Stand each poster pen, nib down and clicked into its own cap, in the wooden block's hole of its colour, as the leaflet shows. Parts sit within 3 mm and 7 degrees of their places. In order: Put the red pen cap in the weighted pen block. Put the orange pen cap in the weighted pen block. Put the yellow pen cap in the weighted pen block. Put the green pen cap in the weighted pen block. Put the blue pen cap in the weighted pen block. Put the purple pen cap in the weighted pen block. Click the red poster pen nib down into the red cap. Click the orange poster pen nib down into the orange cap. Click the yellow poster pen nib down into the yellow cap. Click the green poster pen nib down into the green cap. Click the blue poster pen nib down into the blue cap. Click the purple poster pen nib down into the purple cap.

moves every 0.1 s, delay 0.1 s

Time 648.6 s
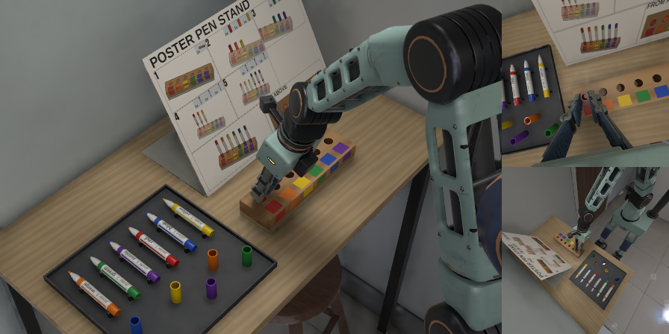C545 R508743478474594522566500575017e556614410

R500505500
R500504500
hold
hold
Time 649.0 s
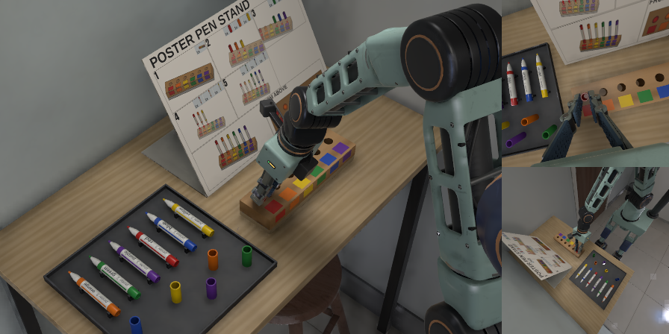C545 R508745478474594522566500575017e556614411

R500501500500500500511
hold
hold
hold
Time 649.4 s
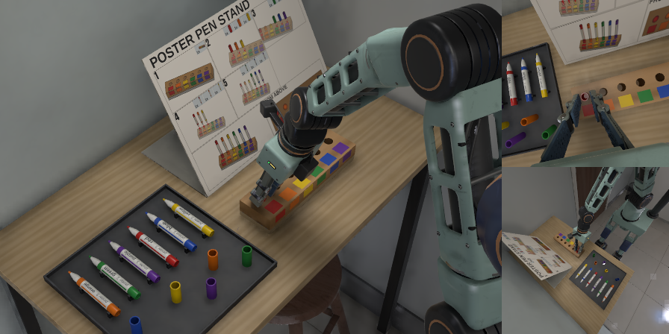C545 R508745478474594522566500575027e556615411

R500498500
R499494499
R496490495500500500510
R493485489
